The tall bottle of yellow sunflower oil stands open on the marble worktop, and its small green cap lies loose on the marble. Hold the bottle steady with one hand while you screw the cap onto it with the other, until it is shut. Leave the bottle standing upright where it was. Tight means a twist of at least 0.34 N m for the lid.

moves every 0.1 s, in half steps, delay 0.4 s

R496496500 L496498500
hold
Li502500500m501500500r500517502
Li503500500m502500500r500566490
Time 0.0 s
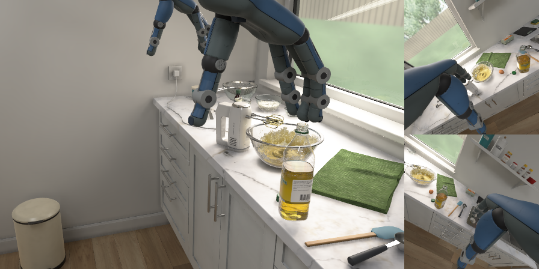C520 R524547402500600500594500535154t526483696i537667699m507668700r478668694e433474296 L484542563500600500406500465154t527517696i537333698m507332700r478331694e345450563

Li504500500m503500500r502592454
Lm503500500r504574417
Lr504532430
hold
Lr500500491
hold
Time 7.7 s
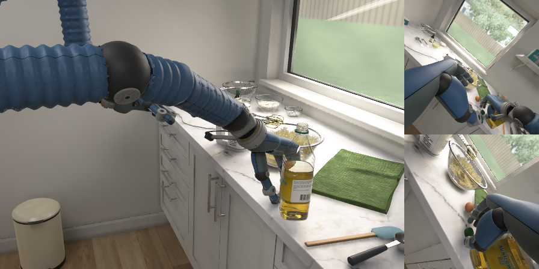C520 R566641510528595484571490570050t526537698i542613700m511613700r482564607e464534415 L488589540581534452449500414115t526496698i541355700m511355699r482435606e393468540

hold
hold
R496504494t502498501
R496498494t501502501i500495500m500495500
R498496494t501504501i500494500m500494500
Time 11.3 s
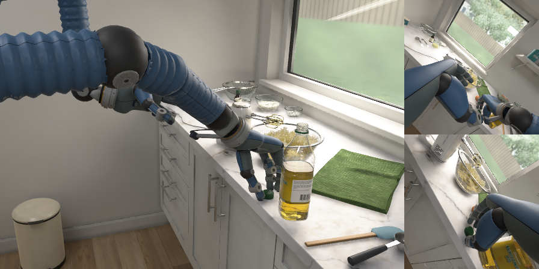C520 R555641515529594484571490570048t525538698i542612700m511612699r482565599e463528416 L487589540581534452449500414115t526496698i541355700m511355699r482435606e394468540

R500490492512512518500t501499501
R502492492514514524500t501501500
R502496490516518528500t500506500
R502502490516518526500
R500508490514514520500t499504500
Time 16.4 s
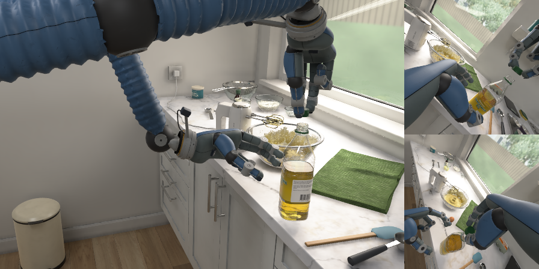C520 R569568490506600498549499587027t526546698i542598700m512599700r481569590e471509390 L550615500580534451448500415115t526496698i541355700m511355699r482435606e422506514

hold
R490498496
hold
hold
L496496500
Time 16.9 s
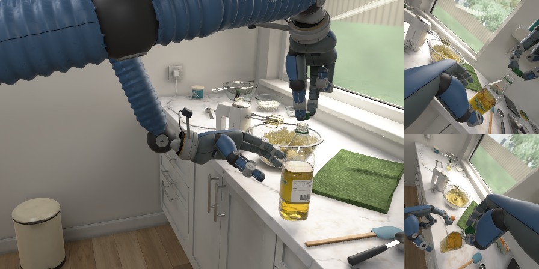C520 R570570489506600498545499589027t527546698i542598700m511599700r481569590e471510391 L551615500581534451448500414115t526496698i541355700m511355699r482435606e422507513

hold
hold
L496496504
hold
hold
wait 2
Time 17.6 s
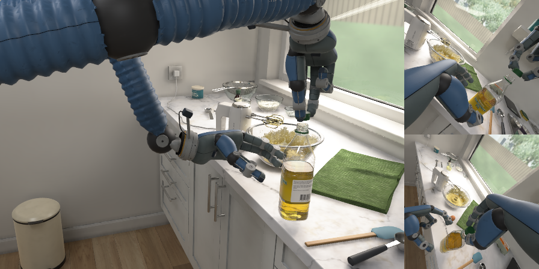C520 R570570489506600497546499589027t527546698i542598700m511598700r481569590e471510390 L551616500581534451448500414115t526496698i541355700m511355699r482435606e422507513

R492498498 L504500496t500491500i500508500m500508500
L514504490t500487500i500512500m500512500
R492502498 L536514476t500488500i500512500m500512500e514556490
R492506498 L556522464t500498500i500501500m500501500e516578498
R492508498 L572528454t500492500i500503500m500503500r500500497e518596494
R492508496 L572528456t500501500i500501500m500501500r500501500e518604492
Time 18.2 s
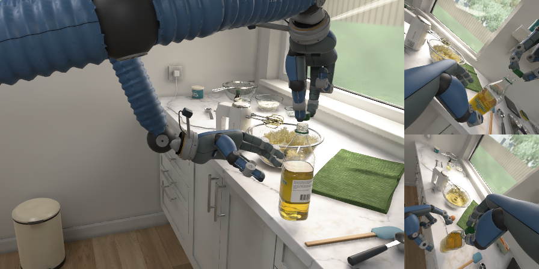C520 R570570489506600497546499589027t527546698i542598700m511598700r481569590e471510390 L551616500581534451448500414110t527493698i541357700m511357700r482435606e422507513

R490504498 L556520464500498500500t500494500i500505500m500505500r500500498e512588494
R490502496 L534512478t500501500i500502500m500502500r500500502e508570500
R488498498 L514502490t500494500i500502500m500503500r500499500e504548504
Lt500501500i501500500m501500500r500500502
Lr500500501
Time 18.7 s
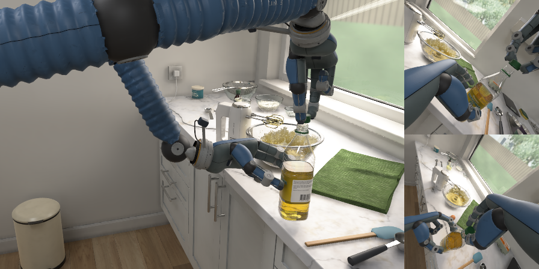C520 R570572489506600497546499589027t527546698i542598700m511598700r481569590e471511391 L564621493580534451448500415086t527480698i541368700m511368700r482435605e425519512

L498496502i500504500
Li500505500
Li500505500
Lt500495500i500501500m499502500r500500499
Lt501487499i499504499m499506499r500500496
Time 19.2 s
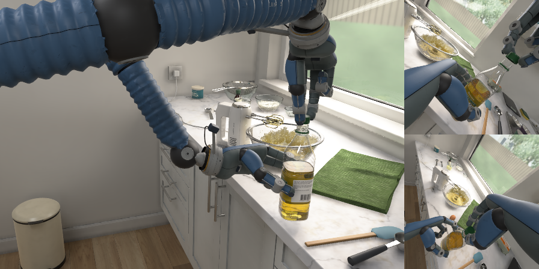C520 R570573489506600497546499589027t527546698i542598700m511598700r481569590e471511390 L569623490581534452449500414085t526481698i542370700m511369700r482435607e425525512

Lt501480498i499508499m499509498r500500495
Lt501481498i499509499m500509498r500500495
Lt501480498i499511499m500510498r500500495
Lr500499495
L496496502r500499496
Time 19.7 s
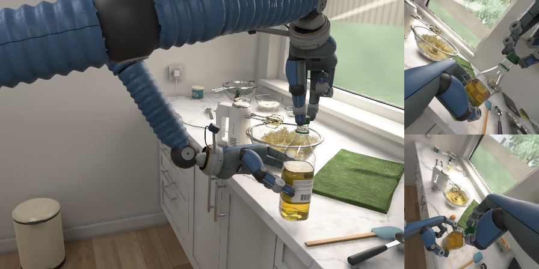C520 R570573488506600498546499589027t527546698i542598700m511598700r481569590e471511390 L569623490581534451448500414082t526479698i542373700m511371700r482435605e425525512

Lt501480498r500499496
Lr500499496
Lr500499496
hold
Lr500498498
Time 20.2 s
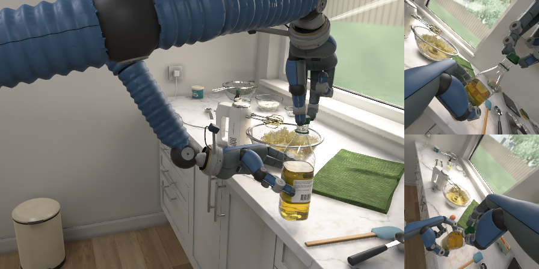C520 R570573488506600498546499589027t527546698i542598700m511598700r481569590e471511390 L569623490581534452449500414079t526478698i542374699m511372699r482434597e425525512

hold
R492498496t500515497m500493498
R492500496
R492502496
R490504498
R490504500
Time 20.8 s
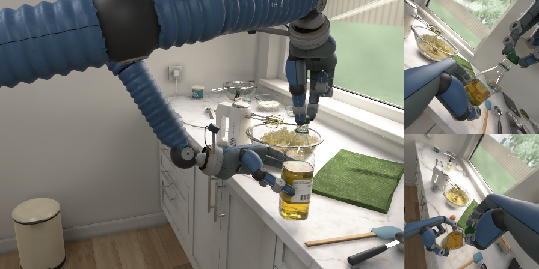C520 R570573489506600497546499589027t527546698i542598700m511598700r481569590e471512390 L569623490581534452449500414079t526478698i542374699m511372699r481432591e425525512

R490506500
R490506498
hold
hold
hold
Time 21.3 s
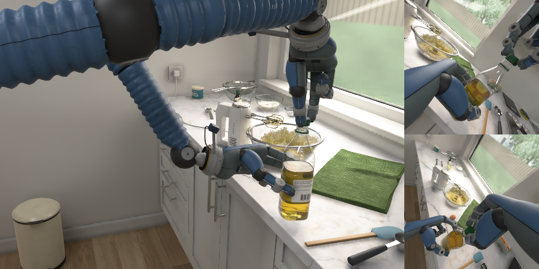C520 R570574488506600498546499589027t526546698i542598700m511599700r481569590e472512389 L569623490581534452449500414079t526478698i542374699m511372699r481431591e425525512

hold
hold
hold
R488494500
hold
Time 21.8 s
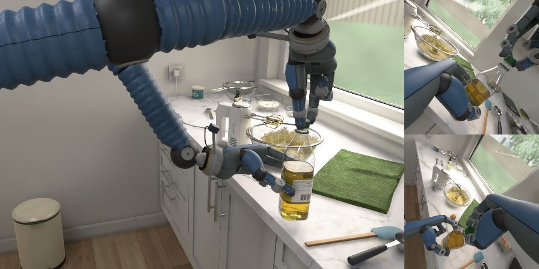C520 R570575488506600498546499589027t526546698i542598700m511599700r481569590e472512389 L569623490581534452449500414079t526478698i542374699m511372699r481431591e425525512

R488492500
hold
hold
hold
hold
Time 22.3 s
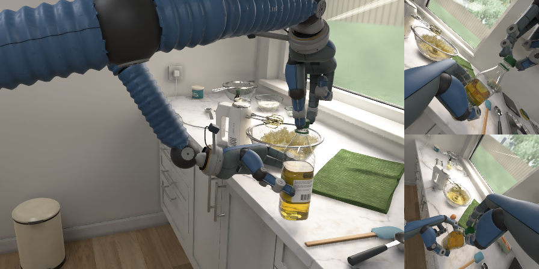C520 R570575488506600498546499589027t526546698i542598700m511599700r481569590e472512389 L569623490581534452449500414079t526478698i542374699m511372699r481431591e425525512

R490492500
R490486498t502515496m499492497
R490482498
R490482498
hold
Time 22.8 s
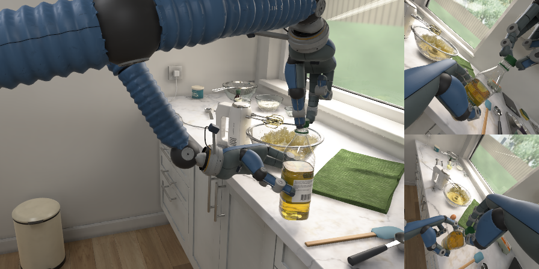C520 R570575489506600498546499589027t526546698i542598700m511599700r481569590e472512389 L569623490581534452449500414079t526478698i542374699m511372699r481431591e425525512

hold
Rt501511498i499495499m500494498
R492494498
hold
Ri499495498
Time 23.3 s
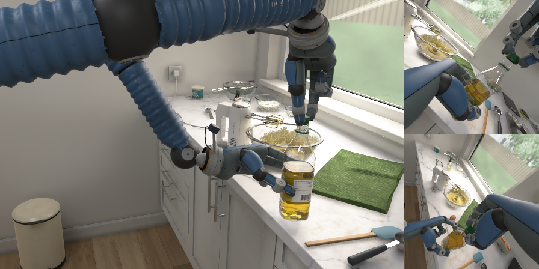C520 R569573488506600498546499589027t527546698i542598700m510598700r481569590e472511389 L569623490581534452449500414078t526478698i542374699m511372699r481431591e425525512

R490496500
hold
hold
hold
R492496498
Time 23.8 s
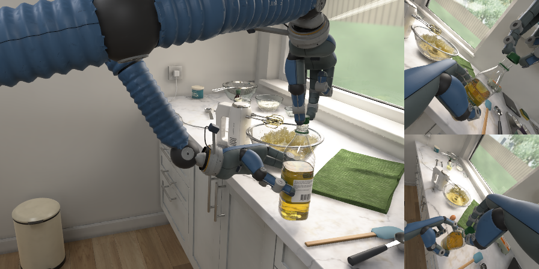C520 R570572489506600498546499589027t527545698i542598700m511598700r481569590e471511389 L569623490581534452449500414078t526478698i542374699m511372699r481431591e425525512

hold
R494498498
R494498498
R494498498 Lt500480498m500509499r500500499
hold
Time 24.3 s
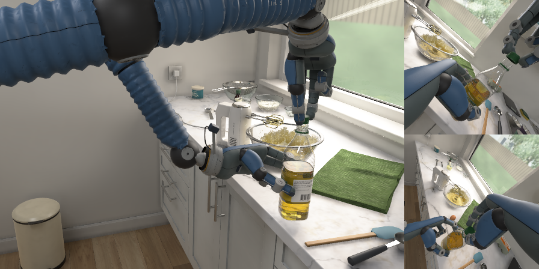C520 R569572489506600497546499589027t527545698i542598700m511598700r481569590e471511389 L569623490581534452449500414078t526478698i542374699m511372699r481431591e425525512

hold
R492496498
hold
hold
hold
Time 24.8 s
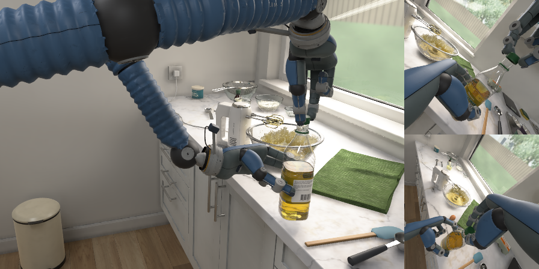C520 R570573489506600498546499589027t527545698i542598700m511598700r481569590e471511390 L569623490581534452449500414078t526477698i542374699m511372699r481431590e425525512

R488498496
R488500496
R490502496
R492502496
R492502498
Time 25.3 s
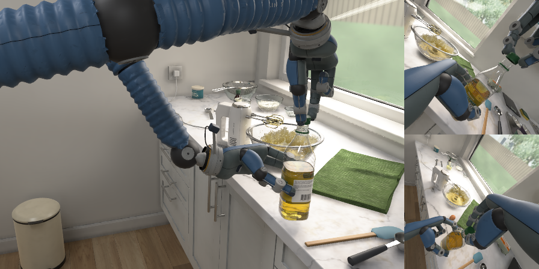C520 R570573489506600498546499589027t527545698i542598700m511598700r481569590e471512391 L569623490581534452449500414078t526477698i542374699m511372699r481431590e425525512

R490504498
R490504498
R490504498
R490504498t501512497m500494497
Rt501514497
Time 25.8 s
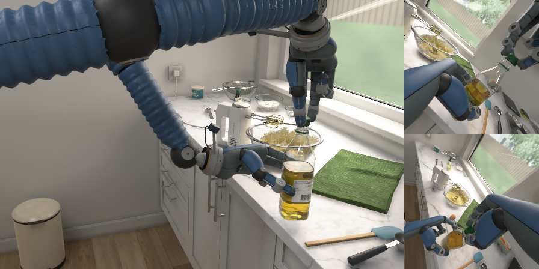C520 R570574488506600498546499589027t527545698i542598700m511598700r481569590e471512390 L569623490581534452449500414078t526477698i542374699m511372699r481431590e425525512

R490502498t501516496i499495499m500493497
hold
Ri499494498
hold
hold
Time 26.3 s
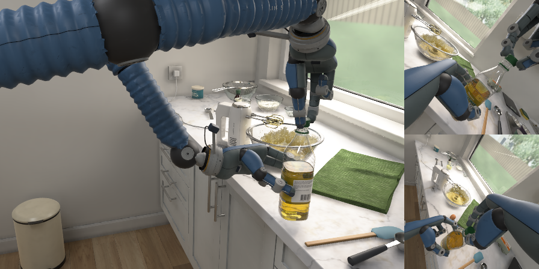C520 R570574488506600498546499589027t527545699i542597699m511598699r481569590e472512389 L569623489581534451448500414078t526477698i542374699m511372699r481431590e425525512

hold
hold
hold
hold
R490500498t500518495i499492498m500491497
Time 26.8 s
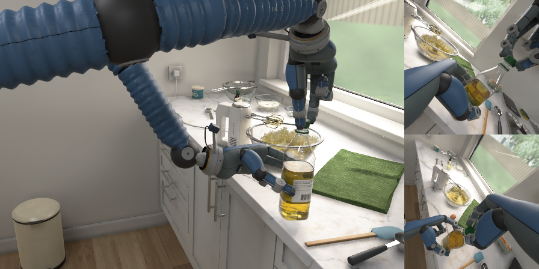C520 R570575488506600498546499589027t527546698i542598699m511598699r481569590e472512389 L569623490581534452449500414078t526477698i542374699m511372699r481431590e425525512

R492504498t501523494i498490498m500489496
R492508498t501524493i498490497
R492508498500504500500m499488495
R492504500500518498500
R492500500500536498500i498489497e500498506
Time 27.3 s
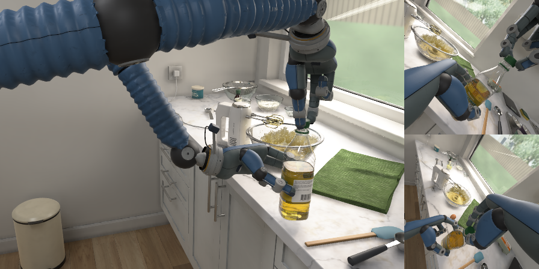C520 R570575488506600498546499589026t527546698i542598700m511598700r481569590e472512389 L569623490581534452449500414078t526477698i542374699m511372699r481431590e425525512

R494498502500552498500t502522494
R496498502500562498500
R496498502500570498500
R496498504500574498500
R494496502500580498500
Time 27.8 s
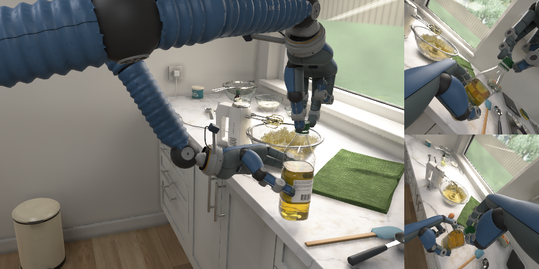C520 R570577488506600497556500583025t526548698i542599700m511598700r481569590e472511387 L569623490581534452449500414078t526477698i542374699m511372699r481431590e425525512

R494498502498586498500e464504610
R494496500498588498500t501516496i498491497m500492497
R494498500496580498500t500506499i499497499m500497499 L496498500
R494498500496564498500t500499500i500501500m500501500
R492498500496540498500t500498500i500502500m500502500
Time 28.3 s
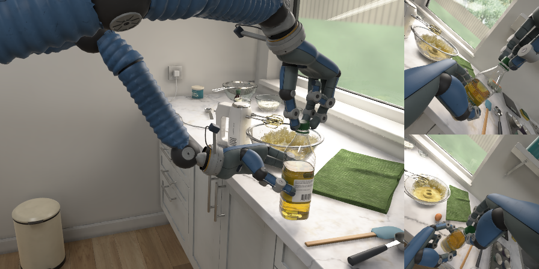C520 R570577489503600495588499548025t526548698i542599700m510598699r481569590e468500390 L569623490581534452449500414078t526477698i542374700m511372700r481431590e425525512

Rt500497500i500503500m500503500
Rt500497500i500504500m500504500
R492500494498496500500t500493500i500509500m500510500r501497507
R492500496502482498500i499507500r501498508 L498496496
R492500496504466494500t500499500r500499509
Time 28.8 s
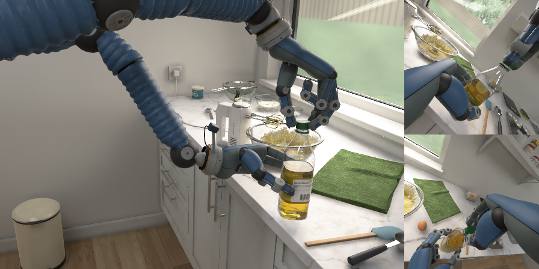C520 R570577489500600493600499495030t526545698i542601700m510599700r481569590e461502410 L568623490581534452449500414078t526477698i542374700m511372699r481431590e425525512

R494500494506446490500r500499509e534482404
R492500492510430490500r500498507
R490502492512420490500i500499500r500499505
R490500492514418494500
R492498494516422496500m501499500r500500501e548576392
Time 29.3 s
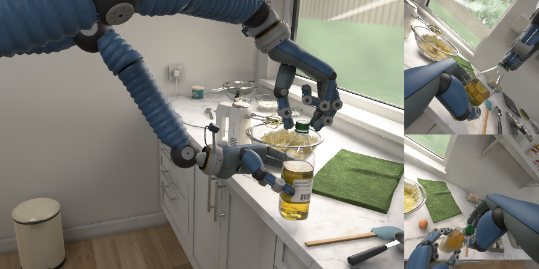C520 R570578489504600493600497505045t526539698i541610700m511610700r481566600e461499407 L569623490581534451449500414078t526477698i542374700m511372699r481431590e425525512

R496496496514428498500t500506500i500493500m501495500e548610416
R500498494512434498500m500495500 L498498502
R502498494508438500500t500505500i500493499m500494500
R502496494504442500500t500504500i500493499m500494500
R498494496504444502500t500504500i500498500m500495500 L496496502
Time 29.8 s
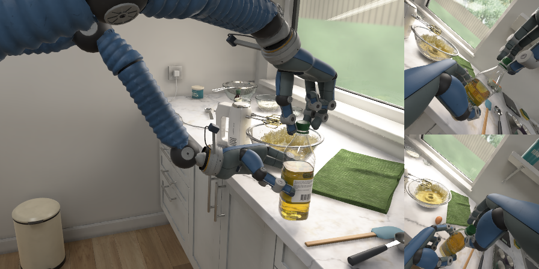C520 R569579488510599504581489557043t526540698i541609700m511609700r481565606e469497380 L569623490581534452449500414078t526477698i542374700m511372699r481431590e425525512

R496496496502446502500t500502499i500498499m500499499
R494498498502458502500t501511497i499495498m500497498r500500497
Rt501518495i498489497m499493497r500500495
R490498500t501521494i498487497m499492497r500500495 L496498500
Ri498486496m500491497r500500495
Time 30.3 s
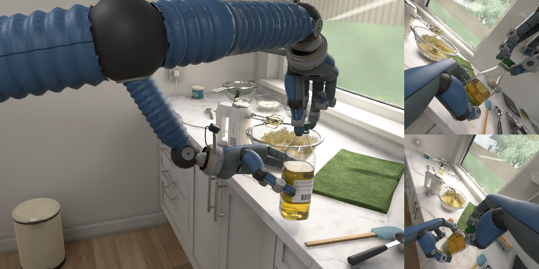C520 R570579488508599510552487585029t527546699i542601700m511601700r481565606e475515373 L569623490581534452449500414078t526477698i542374700m511372699r481431590e425525512

R492496498500508498500t500520494r500501495
R494496500500518498500r500501496e500506504
R494494502500534498500r500501496
R492494504500546498500r500501496e496456486
R492496504500556498500e486424498
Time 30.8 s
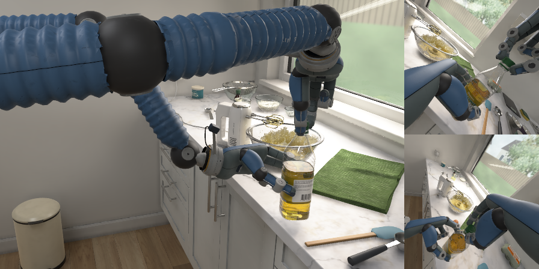C520 R570579488505599513536487592026t528549697i541601700m511599699r481565599e475521379 L569623490581534452449500414078t526477698i542374700m511372699r481431590e425525512

R490496502500558498500t502521494r500501496e478410520
R490496502500560498500e472414540
R492496502500558500500r500502498e470428562 L494496502
R492496502500560500500e466436578
R494498502498564498500e464450596
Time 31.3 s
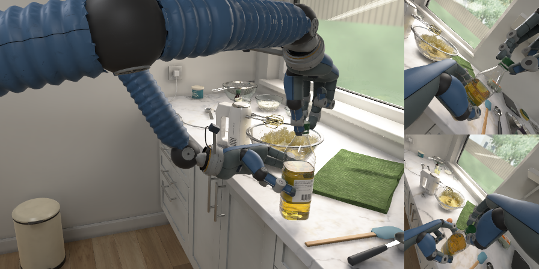C520 R570579488508599510560487579026t525549697i542600700m511600699r481567593e475512372 L569623490581534452449500414078t526477698i542374700m511372700r481431590e425525512

R492498502498568498500
R492498504496574498500
R494498504496582498500t504521495 L496498502
R496498504496588498500
R494496506496588498500
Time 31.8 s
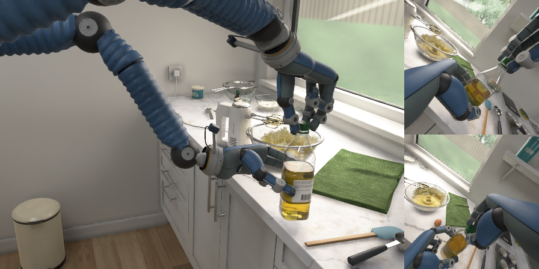C520 R570579488511599507588487545026t525549697i542600700m511600699r481569590e467491380 L569623490581534451448500414078t526477698i542374700m511372700r481431590e425525512

R492498506496580498500t502513497i499493498m499495498
R490498504496564498500t500502500i500499500m500499500 L496498500
R490498500496544498500t500499500i500501500m500501500
R490498498496524498500t500498500i500502500m500502500
Rt500497500i500503500m500503500
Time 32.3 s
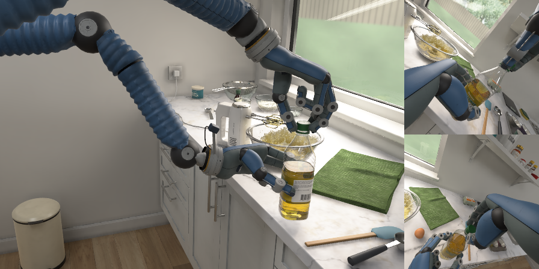C520 R570579488513599500598488487026t525549698i542600700m511600699r481569590e457488405 L569623490581534451448500414078t526477698i542374700m511372700r481431590e425525512

Rt500494500i500507500m500506500r500499502
R494496496500496498500t501495500i499507500m500506500r500498508
R496494498500484498500r500496510
R496494498500478498500i500501500m500502500r500497510e516500474
R496496496500482500500r500499507
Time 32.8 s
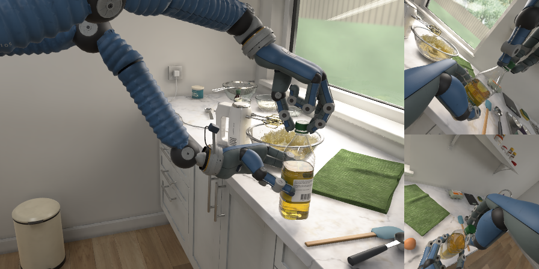C520 R569579488512599495592487463033t525545698i542604700m511604700r481569590e453500422 L569623490581534452449500414078t526477698i542374700m511372700r481431590e425525512

Rr500500505
hold
hold
Rr500500501
hold
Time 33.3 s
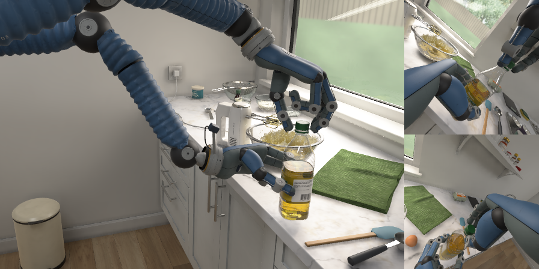C520 R569579488514599495595485472043t526541698i542610700m511609700r481565604e454495417 L569623490581534452449500414078t526477698i542374700m511372700r481431590e425525512

hold
R494496496
R494496494
hold
hold
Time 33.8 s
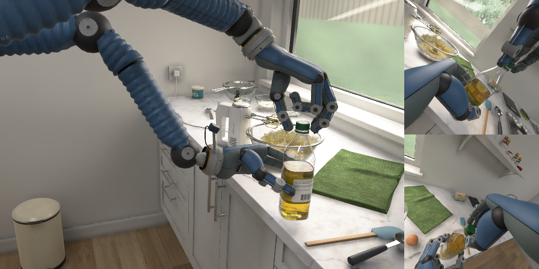C520 R569579488513599496595486472043t526541698i542610700m511609700r481565606e455495416 L569623490581534452449500414078t526477698i542374700m511372700r481431590e425525512

hold
R498496498500472500500
R498496496500444500500
R498496494500418500500
R496494492502410500500e551490366
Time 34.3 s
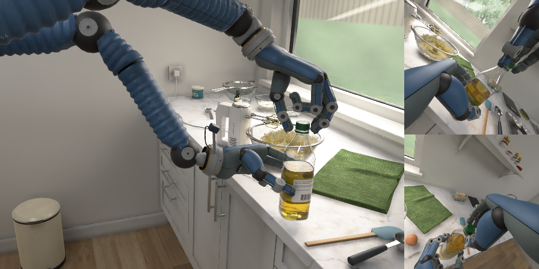C520 R569579488513599496595486472043t526541698i542610700m511609700r481565607e455494416 L569623490581534452449500414078t526477698i542374700m511372700r481431590e425525512

R496494494504412502500e559524366
R498494496504418502500e563558374
R500494496504426502500
R500494498504432500500
R500494496504438500500
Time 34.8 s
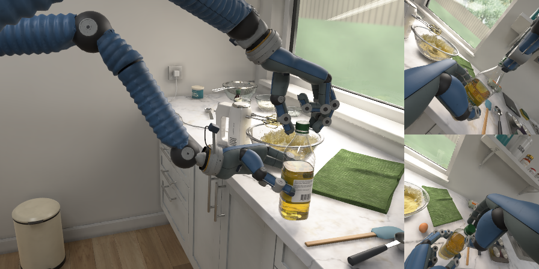C520 R569580488514599500598486516043t526541698i542610700m511609700r481565607e458486400 L569623490581534452449500414078t526477698i542374700m511372700r481431590e425525512

R500494498504440500500t501504500i500496500m500496500e546616456
R500494496504442500500t501505500i500494500m500495500e542628474 L496496500
R500496496504442502500t500505500i500494500m500495500
R500498494504442502500t500504500i500494500m500495500
R496498496504448502500t500504500i500498500m500495500
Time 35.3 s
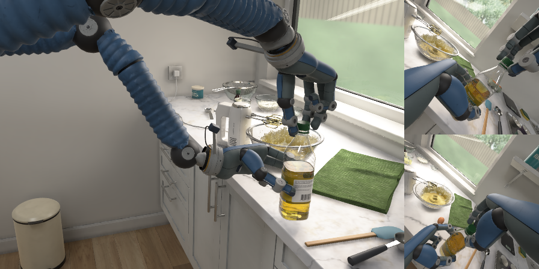C520 R570579488511599507576487563043t526541698i542609700m511609700r481565607e469495378 L569623490581534452449500414078t526477698i542374700m511372700r481431590e425525512

R494500498502454502500t500504500m500495500
R492500498502470500500t500501499i500496499m500499499
Rt500509498i499492498m500496498r500500497
Rt501517495i498488497m500492497r500500495
R492498498500500500500t501522494i498487496m499490496r500500495
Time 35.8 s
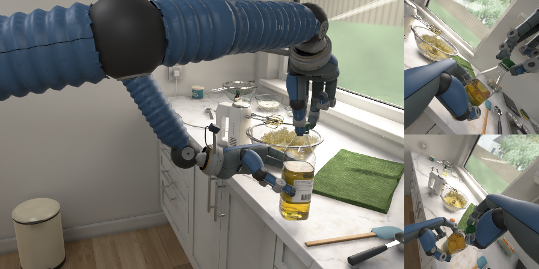C520 R570579487507599511547487587029t527547698i542603700m511602700r481565607e475514374 L569623490581534452449500414078t526477698i542374700m511372700r481431590e425525512

R492498500500508500500r500500495 L496498500
R494498502500520500500i498487496r500500495
R494496502500536500500t502521494r500501495
R492496502500548498500t503521494r500501496
R492498500500554498500r500501496e486432498
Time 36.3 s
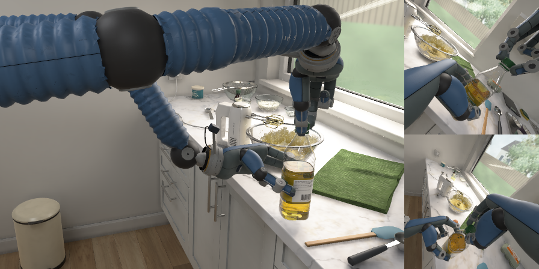C520 R570579487505599513536486592026t526549698i542601700m511600699r481565601e475519379 L569623490581534452449500414078t526477698i542374700m511372700r481431590e425525512

R490498502500556498500t504521494r500501496e478422518
R490498502500558498500e474422544 L496498502
R490498502500558498500r500502498
R492498502498560498500 L496498502
R492498502498564498500
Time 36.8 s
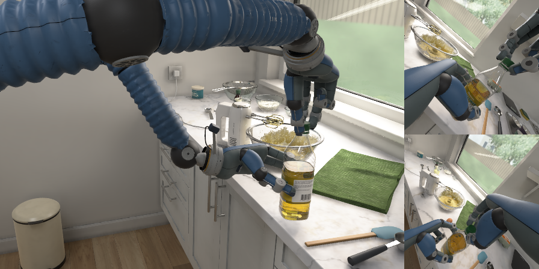C520 R570579488507599511557487581025t525549697i542600700m510600699r481566594e474509372 L569623490581534452449500414078t526477698i542374700m511372700r481431590e425525512

R494498502496568498500
R494500504496574498500e459486632
R494500504496582498500
R494498504496588498500 L496498500
R494498504496590498500
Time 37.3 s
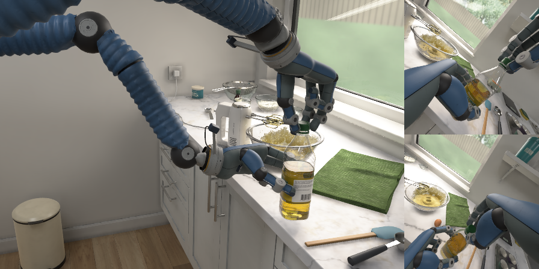C520 R570579488511599508588486545025t525549697i542601700m510600699r481568591e466489381 L569623490581534451448500414078t526477698i542374700m511372700r481431590e425525513

R492498504496582498500t502512497i499493498m500495498
R490498504496564498500t500501500i500499500m500499500 Lt502480497
R490498500496544498500t500499500i500501500m500501500
Rt500498500i500503500m500502500 L496498498
Rt500497500i500504500m500504500
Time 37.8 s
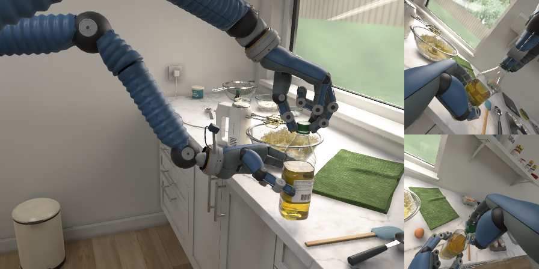C520 R570579487513599500598487487025t525549697i542601700m510600699r481568591e456486407 L569622490581534452448500414078t525477698i542374700m512372699r481431590e426525512

Rt500494500i499507500m500506500r500499503
R494496496498494498500t501495500i499506500m500506500r500498508
R496496498500484498500i500503500r500498509 L496496498
R496496496500466500500r500499509e522486456
R498496494500444500500t501499500r500499507
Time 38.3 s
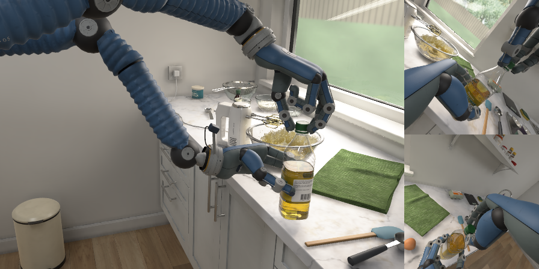C520 R569579488512599495592487463034t525545698i542605700m510604699r481568591e452498422 L569623490581534452449500414078t526477698i542374700m511372700r481431590e425525512

R498496492500426500500r500499505
R496494494502414502500m501500500
R496494496504410502500e555500366
R496494498504414502500r500500501
R498494498504422502500e569568378
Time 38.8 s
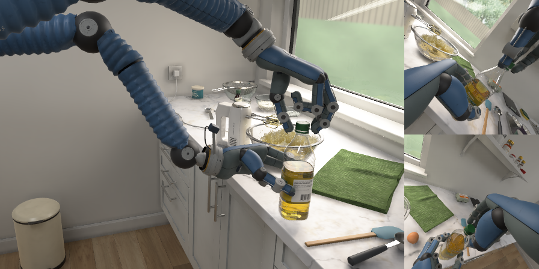C520 R570580488514599496598486483043t526541698i542610700m510609699r482565604e453491415 L569623490581534451448500414078t526477698i542374700m511372700r481431590e425525512

R498494496504430500500
R500494496504436500500
R500494496504440500500
R500494498504442502500
R500494498504442502500 L496496502
